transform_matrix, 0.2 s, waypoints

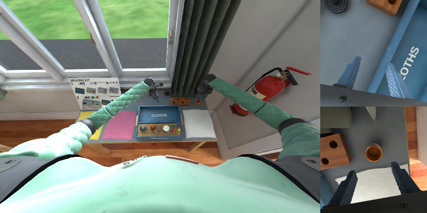R 718 -370 132, 0 1 -100, 2 -100 -1, 63. L 712 22 123, 5 -27 -96, -97 -22 1, 48. Base. Head 0 57. Camera 133 -3 901, 53 0 -85, 0 -100 0
right matrix: 1.000 0.016 0.004 0.718 0.016 -1.000 0.006 -0.370 0.004 -0.006 -1.000 0.132; gripper: 0.063
left matrix: 0.218 -0.974 0.054 0.712 -0.937 -0.224 -0.269 0.022 0.275 0.008 -0.962 0.123; gripper: 0.048
base: 0.000 0.000 0.000
head: -0.001 0.999

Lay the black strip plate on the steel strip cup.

right matrix: 1.000 0.016 0.005 0.718 0.016 -1.000 0.006 -0.370 0.005 -0.006 -1.000 0.132
left matrix: 0.181 -0.982 0.059 0.757 -0.931 -0.190 -0.312 0.003 0.318 0.001 -0.948 0.120; gripper: 0.045
head: 0.000 0.999
